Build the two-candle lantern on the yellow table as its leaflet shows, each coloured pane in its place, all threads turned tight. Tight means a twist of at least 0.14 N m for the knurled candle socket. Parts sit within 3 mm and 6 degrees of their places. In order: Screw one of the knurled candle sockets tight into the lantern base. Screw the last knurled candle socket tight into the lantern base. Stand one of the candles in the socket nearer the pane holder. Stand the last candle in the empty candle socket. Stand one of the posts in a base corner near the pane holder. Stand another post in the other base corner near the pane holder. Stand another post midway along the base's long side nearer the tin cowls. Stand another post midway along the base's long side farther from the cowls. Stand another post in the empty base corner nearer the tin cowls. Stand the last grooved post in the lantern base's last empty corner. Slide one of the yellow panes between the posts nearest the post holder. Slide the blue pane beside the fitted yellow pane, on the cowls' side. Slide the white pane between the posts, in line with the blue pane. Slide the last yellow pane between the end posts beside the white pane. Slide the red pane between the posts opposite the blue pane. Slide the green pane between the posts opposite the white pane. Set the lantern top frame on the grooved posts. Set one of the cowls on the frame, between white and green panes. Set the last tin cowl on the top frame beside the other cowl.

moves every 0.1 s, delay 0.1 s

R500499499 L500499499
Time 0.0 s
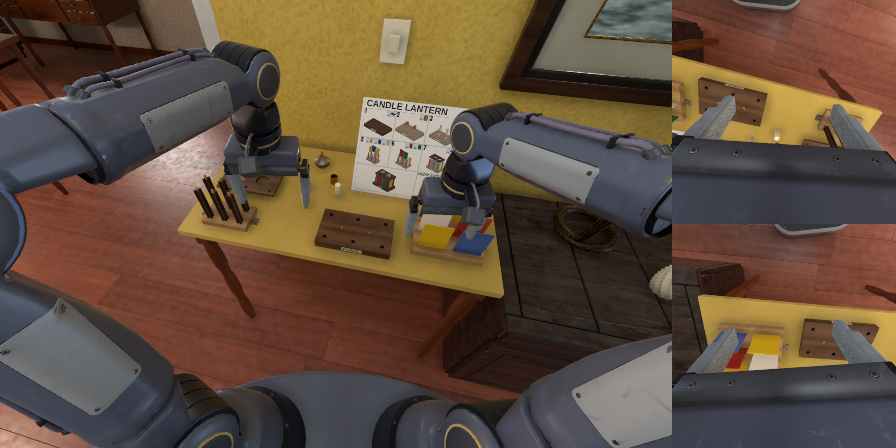C551 R552620338500600500400500504110e579538268 L472604345500600500400500504110e435537277

B503501499
B512502495
B525504490
B538507485
B547509481
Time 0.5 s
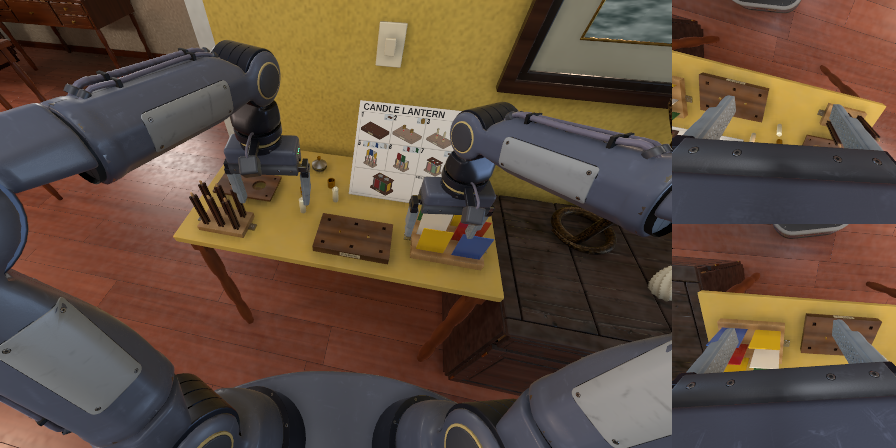C551 R552619338500600500400500504110e579538267 L472604346500600500400500504110e435537276

B556510478
B561510476
B565511474
B566511474
B565511474
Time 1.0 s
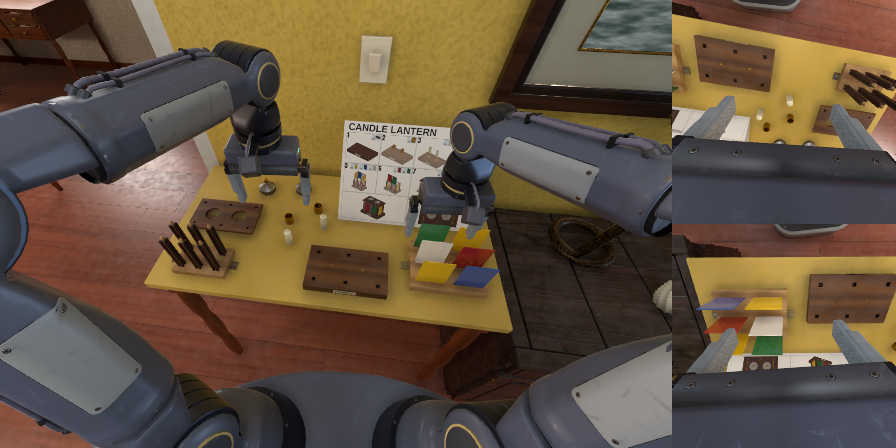C551 R552620338500600500400500504110e580538265 L472604346500600500400500504110e435537273

B558510477
B552509479
B543507483
B532506487
B520504492
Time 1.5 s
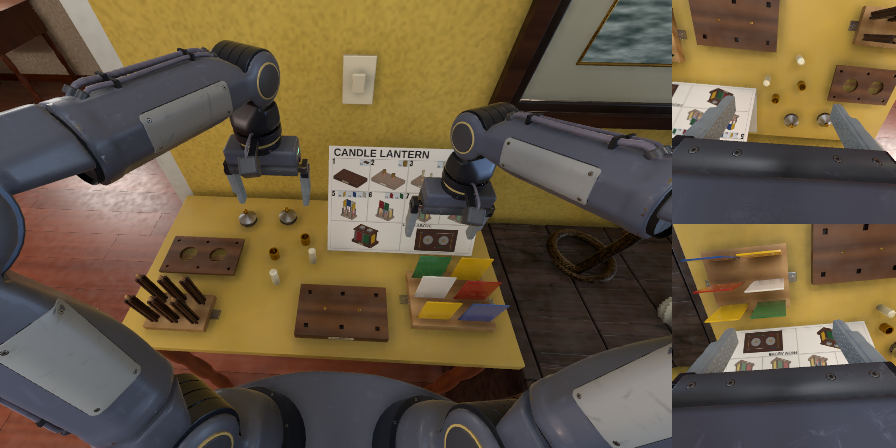C552 R552620337500600500400500504110e580538265 L472604345500600500400500504110e435537273

hold
hold
hold
hold
hold
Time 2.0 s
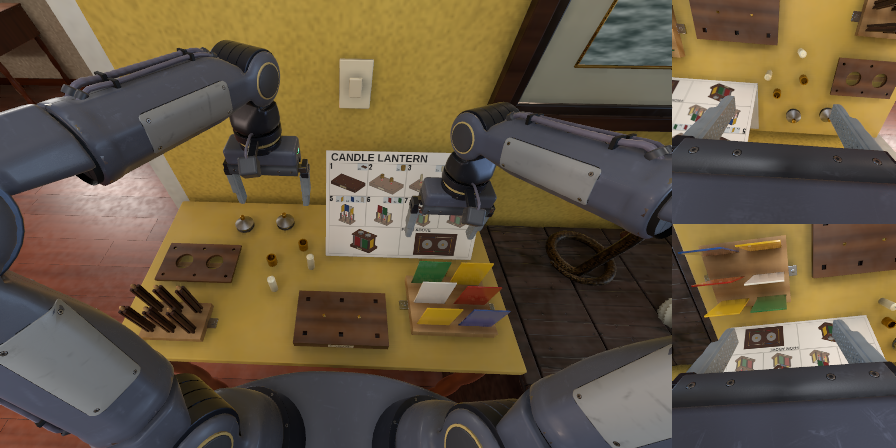C551 R552619337500600500400500504110e579538268 L472604345500600500400500504110e435537277

hold
hold
R502499496500494500460 L500508501500497500460
R505500493500487500460 L501518506500492500460
R509500487500477500460 L502533512500485500460
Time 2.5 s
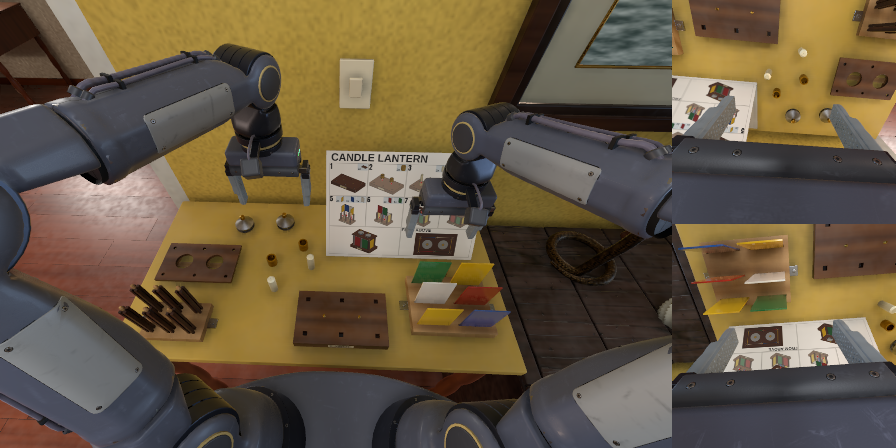C551 R553620337500600500400500499110e579538268 L472607346500600500400500501110e435537277

R513499481500468500500 L504544517500480500500
R517499476500460500500 L505554522500474500500
R519501473500456500460 L505556526501470500500
R520509471500453500460 L505558528501467500500
R521519470500452500460 L505558529501466500500
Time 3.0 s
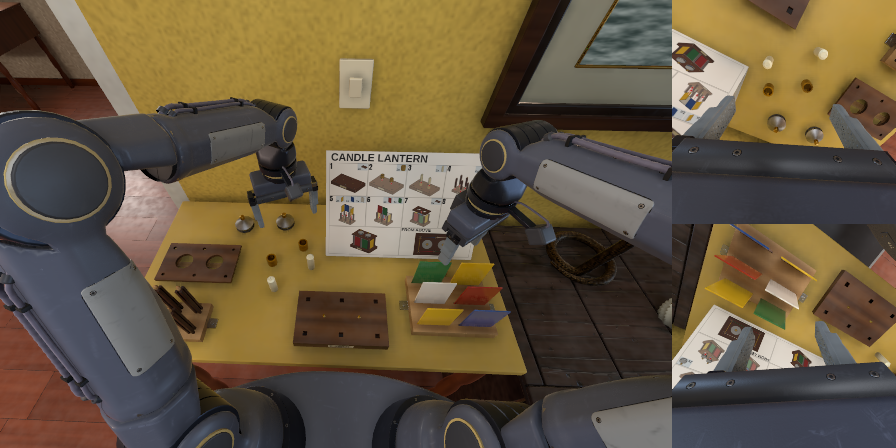C551 R561620326500600500422500438070e581537256 L474632357500600499409499459110e443541291

R520533472500453500460 L505558528501468500460
R518543475500457499460 L505557525501471500460
R514547479500463499468 L504556520501476500468
R511545484500471500500 L503551515502482500500
R506534490500483500500 L501537508502490499500
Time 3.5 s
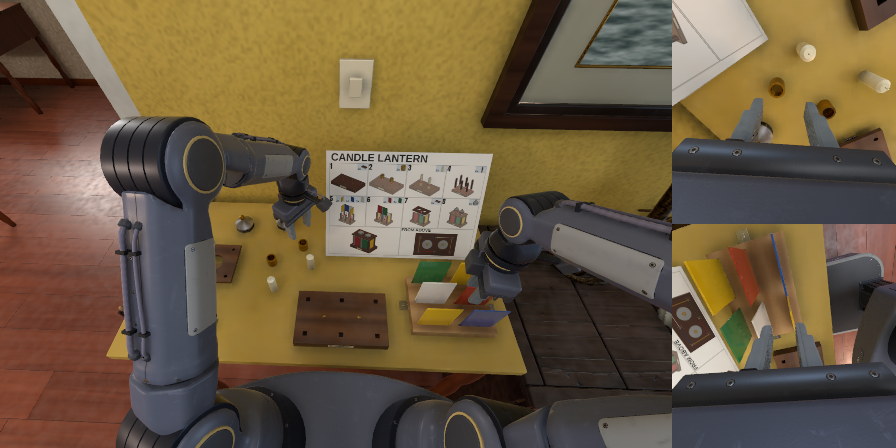C551 R570640314500600500486500401023e581537249 L476662370499600499441499419044e456553311

R502523495500493500500 L500525504501495499500
R500511498 L500512501
hold
L500499499
hold
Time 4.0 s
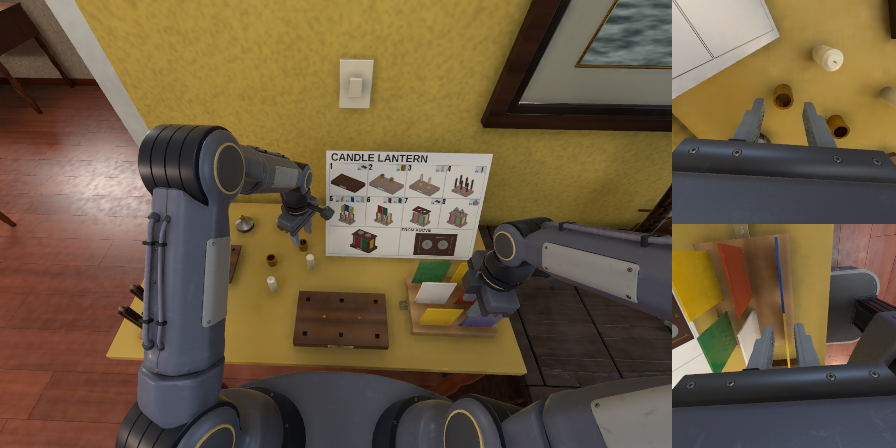C552 R571649312500600500496500400023e582538255 L477671372500600500447500415044e459560317

hold
hold
R499499499
L499498499
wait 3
L500506499500502500500
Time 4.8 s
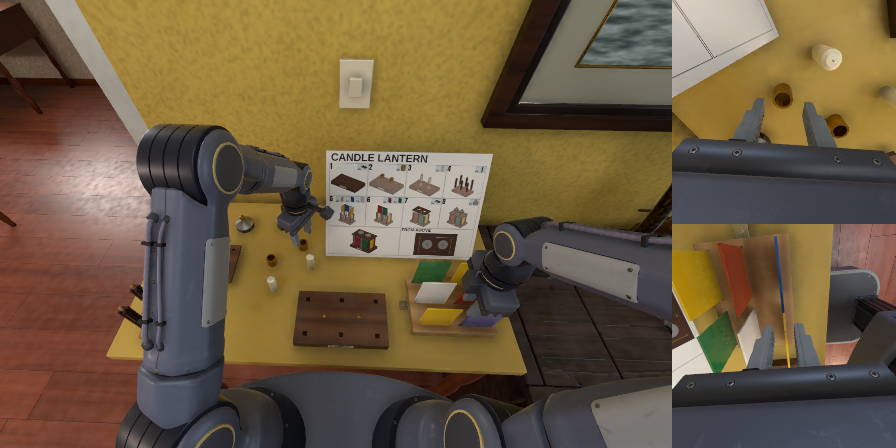C551 R571649312500600500496500400023e582538255 L476671372500600500446500416044e459559317

L500512499500505500500
L499520500500509500500
L499524501500511500500
L500522500500510500500
L500516500501507500500
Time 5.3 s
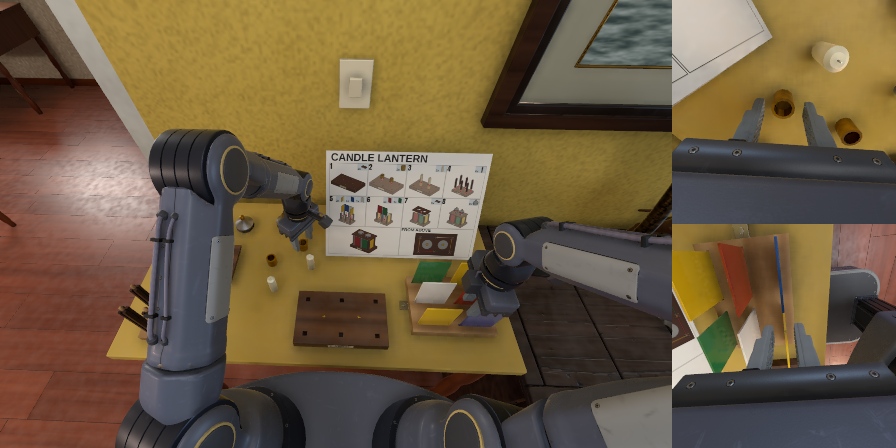C551 R571649312500600500496500400023e582538255 L476679372500600500437500422044e459564321

L499509499
hold
L500499499
hold
L500499499500500500478
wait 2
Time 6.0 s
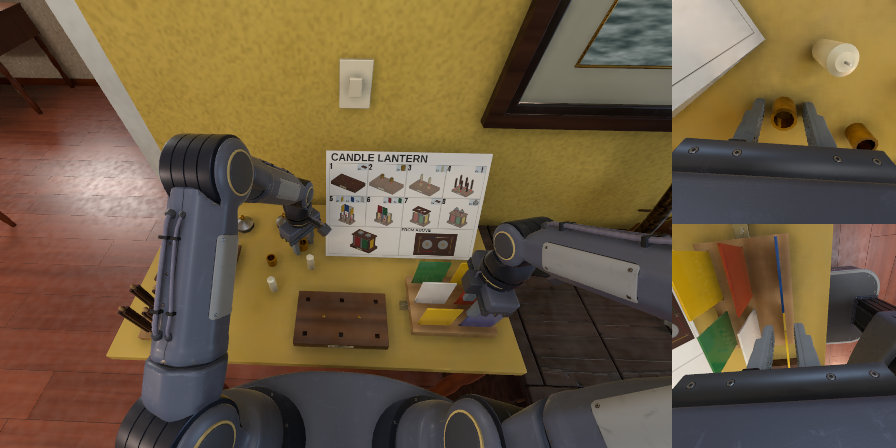C551 R571649312500600500496500400023e582538255 L476684372500600500433500426044e459566323

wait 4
L500499499500500500492
hold
hold
L498491497500499500500
L496481493500497500500
